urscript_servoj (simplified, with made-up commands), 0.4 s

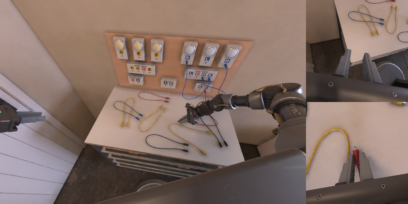R joints 66 53 -114 86 -19 12 50, 498 -313 26, 18 55 -82, 95 -31 0, 11. L joints 40 76 -25 117 -67 7 79, 489 389 337, 44 -50 -74, -75 -67 0, 25. Torso joints 876. Base. Head -13 50. Camera 126 -17 748, 63 -14 -77, -22 -98 0
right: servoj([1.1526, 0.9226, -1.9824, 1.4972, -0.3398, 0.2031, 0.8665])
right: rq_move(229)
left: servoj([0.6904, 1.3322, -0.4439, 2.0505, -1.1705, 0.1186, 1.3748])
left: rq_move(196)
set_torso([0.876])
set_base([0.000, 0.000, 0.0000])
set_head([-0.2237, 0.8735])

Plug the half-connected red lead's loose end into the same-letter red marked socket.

right: servoj([1.3420, 1.1190, -1.9295, 1.8938, -0.4982, -0.1557, 1.3165])
right: rq_move(254)
left: servoj([0.6888, 1.3324, -0.4437, 2.0505, -1.1692, 0.1181, 1.3741])
set_base([0.000, 0.000, 0.0001])
